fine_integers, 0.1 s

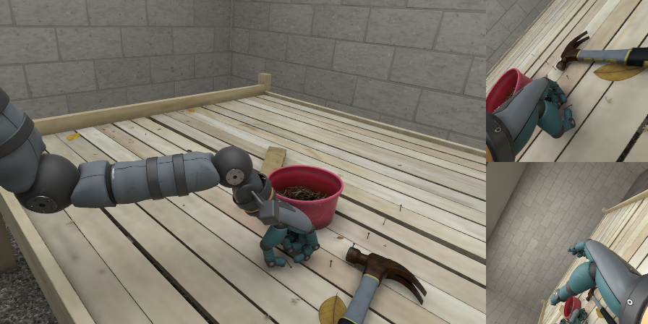R 532 -71 826, -6 98 17, 100 5 5, 96, tips 15 -12 123, 21 106 124, 4 106 125, -13 107 122, -28 104 102. L 487 355 445, 2 -6 -100, -93 -36 0, 6, tips 18 -32 106, 18 -62 107, 6 -43 74, -10 -40 66, -21 -39 59. Camera 395 -113 858, 0 91 -42, 100 2 5
53164,-7087,82647,-10175,-11390,-12852,9600,1492,-1201,12307,2112,10562,12425,393,10631,12533,-1256,10666,12164,-2815,10435,10224,48713,35451,44480,25560,-17629,830,613,1759,-3174,10585,1791,-6227,10697,614,-4348,7435,-1002,-3982,6625,-2098,-3932,5922

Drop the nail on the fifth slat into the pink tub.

53181,-7076,82657,-10171,-11396,-12863,9600,1492,-1200,12307,2112,10562,12425,393,10631,12533,-1256,10666,12164,-2815,10434,10224,48635,35332,44134,25495,-17574,787,737,1790,-3098,10614,1800,-6295,10908,603,-4361,7427,-1013,-3966,6584,-2057,-3906,5872
